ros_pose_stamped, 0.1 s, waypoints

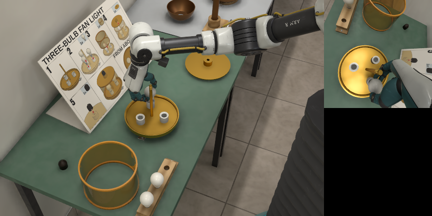R 377 -558 105, -46 -13 -88, 83 29 -48, 33, tips 14 21 124, 24 68 126, 6 69 125, -10 43 56, -22 42 51. Base. Camera 731 347 1115, -27 -61 -75, -91 41 -1
pose: {position: {x: 0.3775, y: -0.5579, z: 0.1048}, orientation: {x: -0.564, y: -0.788, z: 0.192, w: 0.155}}
gripper: {position: 0.0325}
thumb: {thumb_x: 0.0144, thumb_y: 0.0209, thumb_z: 0.1242}
index: {index_x: 0.0239, index_y: 0.0680, index_z: 0.1256}
middle: {middle_x: 0.0061, middle_y: 0.0688, middle_z: 0.1249}
ring: {ring_x: -0.0100, ring_y: 0.0430, ring_z: 0.0556}
little: {little_x: -0.0218, little_y: 0.0418, little_z: 0.0508}
base: {forward: 0.0000, left: 0.0000, turn_left: 0.000}

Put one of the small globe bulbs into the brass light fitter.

pose: {position: {x: 0.3771, y: -0.5610, z: 0.1035}, orientation: {x: -0.785, y: -0.570, z: 0.132, w: 0.205}}
gripper: {position: 0.0186}
thumb: {thumb_x: 0.0173, thumb_y: 0.0454, thumb_z: 0.1176}
index: {index_x: 0.0219, index_y: 0.0549, index_z: 0.1219}
middle: {middle_x: 0.0061, middle_y: 0.0590, middle_z: 0.1221}
ring: {ring_x: -0.0101, ring_y: 0.0433, ring_z: 0.0554}
little: {little_x: -0.0213, little_y: 0.0413, little_z: 0.0517}
base: {forward: -0.0001, left: -0.0003, turn_left: 0.001}
